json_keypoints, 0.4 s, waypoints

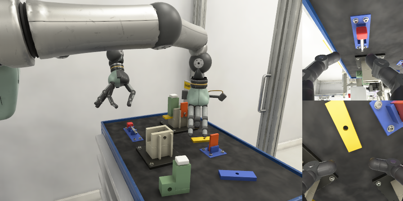R 672 -116 64, -1 0 -100, -63 -78 1, 42, tips 0 -31 129, 23 102 129, 0 29 130, -23 102 129. L 481 133 111, -10 -52 -85, 95 -30 7, 37, tips 0 28 145, 23 -103 129, 0 -26 147, -23 -103 129. Base. Camera 161 -670 370, 48 83 -27, 87 -50 0
{"right": {"points": [672.6, -115.8, 183.6, 691.5, -91.9, 63.4, 652.2, -140.5, 63.9], "thumb": [0.0, -31.2, 128.8], "index": [23.0, 102.3, 129.2], "middle": [0.0, 29.0, 130.4], "ring": [-23.0, 102.3, 129.2]}, "left": {"points": [492.7, 195.8, 212.5, 507.7, 124.8, 112.8, 453.9, 141.8, 108.7], "thumb": [0.0, 28.4, 144.8], "index": [23.0, -102.9, 128.8], "middle": [0.0, -25.8, 146.6], "ring": [-23.0, -102.9, 128.8]}, "base": [0.0, 0.0, 0.000]}

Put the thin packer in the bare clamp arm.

{"right": {"points": [672.4, -115.3, 182.9, 691.5, -91.5, 62.7, 652.1, -140.4, 63.1], "thumb": [0.0, -30.8, 128.7], "index": [23.0, 102.7, 128.9], "middle": [0.0, 29.3, 130.5], "ring": [-23.0, 102.7, 128.9]}, "left": {"points": [506.9, 177.0, 183.1, 529.5, 123.2, 74.6, 473.6, 130.5, 74.0], "thumb": [0.0, 28.1, 145.4], "index": [23.0, -102.9, 128.7], "middle": [0.0, -25.6, 146.8], "ring": [-23.0, -103.0, 128.7]}}
